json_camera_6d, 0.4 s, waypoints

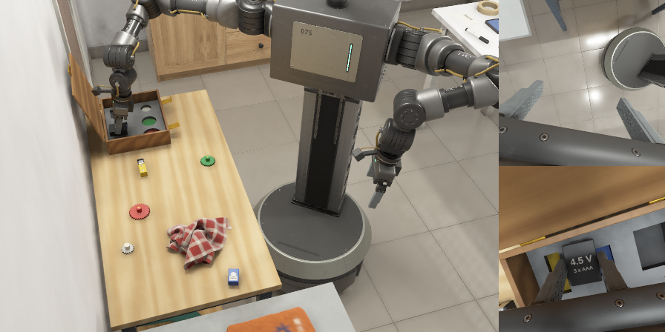R -472 -144 1924, -25 72 65, -20 -69 69, 46. L 346 63 1512, -15 69 71, 12 -70 70, 110. Base. Camera 2111, 1 -71 -71
{"right": {"position": [-0.472, -0.144, 1.924], "rotation": [-0.949, -0.045, -0.311, -0.195, -0.692, 0.695], "gripper": 0.046}, "left": {"position": [0.346, 0.063, 1.512], "rotation": [-0.981, -0.190, -0.027, 0.117, -0.703, 0.701], "gripper": 0.110}, "base": [0.000, 0.000, 0.000]}

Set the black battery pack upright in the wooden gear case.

{"right": {"position": [-0.473, -0.161, 1.918], "rotation": [-0.947, -0.038, -0.317, -0.204, -0.694, 0.691], "gripper": 0.035}, "left": {"position": [0.346, 0.063, 1.512], "rotation": [-0.981, -0.191, -0.027, 0.117, -0.703, 0.701], "gripper": 0.110}, "base": [0.000, 0.000, 0.000]}
